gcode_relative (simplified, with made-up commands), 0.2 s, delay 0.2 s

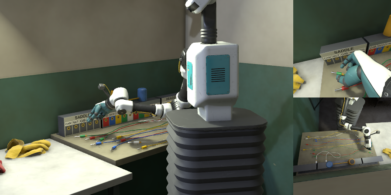R 493 -462 919, 69 12 -72, 14 -99 -3, 12, tips 15 28 124, 15 66 125, 6 44 74, -10 40 66, -22 39 59. Base. Camera 459 1586 1442, -13 -97 -20, -99 13 -1

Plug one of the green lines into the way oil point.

G91 G1 X11.3 Y-7.9 Z-35.7 A0.0 B0.1 C1.1 S12.7
